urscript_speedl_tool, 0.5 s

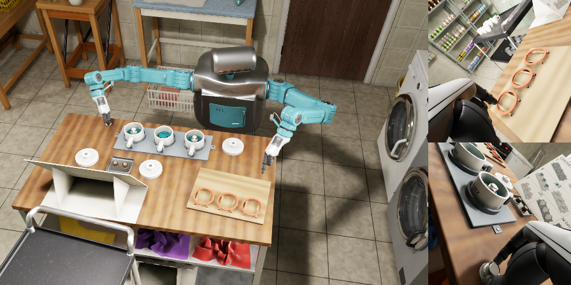R -511 1393 1498, 0 100 0, 36 0 -93, 11, tips 15 28 125, 15 64 126, 7 44 74. L 263 1266 1118, 0 100 0, 56 0 83, 72, tips 15 12 123, 15 -106 124, 6 -43 74. Base. Camera 1418, 2 72 70, 100 -2 0

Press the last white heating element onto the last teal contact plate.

speedl(in_tool([0.001, 0.002, -0.031, 0.00, 0.00, -0.02]), a=5) # right
rq_move(255) # right
set_thumb([0.006, 0.048, -0.023]) # right
set_index([0.009, -0.042, -0.024]) # right
set_middle([0.000, 0.000, -0.007]) # right
speedl(in_tool([0.000, 0.000, 0.000, 0.00, 0.00, 0.00]), a=5) # left
rq_move(65) # left
set_thumb([0.000, 0.000, 0.000]) # left
set_index([0.000, 0.000, 0.000]) # left
set_middle([0.000, 0.000, 0.000]) # left
set_base([0.000, 0.000, 0.000])
